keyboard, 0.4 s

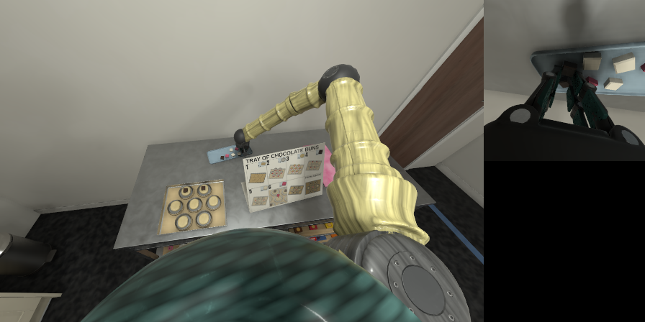R 12 783 774, 6 86 50, -99 0 11, 21. Base. Head -20 50. Camera 1627, 0 77 64, 100 0 0

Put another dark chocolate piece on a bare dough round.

> a10 r60 s16 q1 j1 x4
